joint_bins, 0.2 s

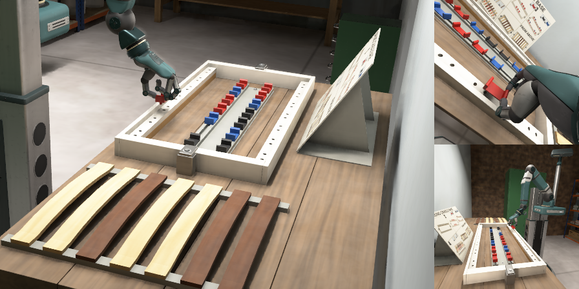R joints 89 39 141 -36 1, 87 -392 74, 1 2 -100, 1 -100 -2, 12, tips 18 28 107, 18 65 108, 6 45 63. Torso joints 716. Base. Camera -1399 -941 649, 89 23 -40, 28 -96 7

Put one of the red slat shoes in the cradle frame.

128 128 128 128 128 0 128 128 128 128 128 128 128 128 128 128 151 128 127
